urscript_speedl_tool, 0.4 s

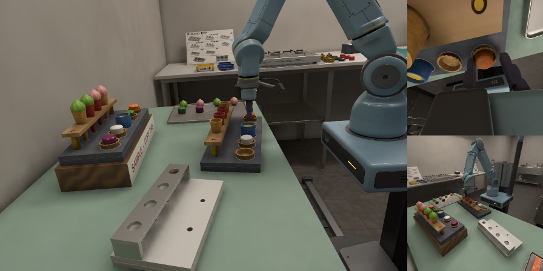R 124 277 851, 1 100 0, 20 0 98, 41. Base. Camera 1186, -3 37 93, 100 8 0

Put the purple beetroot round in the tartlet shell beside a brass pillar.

speedl(in_tool([0.001, -0.003, -0.025, 0.00, 0.00, 0.00]), a=5)
rq_move(111)
set_base([0.000, 0.000, 0.000])
